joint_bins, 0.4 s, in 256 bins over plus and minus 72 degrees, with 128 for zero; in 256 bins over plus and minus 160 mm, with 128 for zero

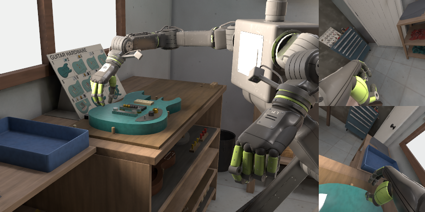R joints 82 49 -84 91 83 -53 4, 566 -183 127, 1 1 -100, 78 63 1, 26, tips 15 27 124, 23 67 126, 6 67 125, -10 40 66, -21 39 60. L joints 129 108 -112 106 69 -74 22, 363 578 185, 0 0 -100, -92 -39 0, 11, tips 17 -28 106, 17 -65 108, 7 -44 74, -10 -40 66, -21 -39 59. Torso joints 371. Base. Camera 652 1092 496, -21 -93 -29, -98 22 1

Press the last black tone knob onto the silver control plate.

123 123 140 80 159 115 62 69 128 128 128 128 128 128 128 128 128 128 128 128 128 128 128 128 128 128 128 128 128 128 30 128 128 128 128 128 128 128 128 128 128 128 128 128 128 128 128 128 128 128
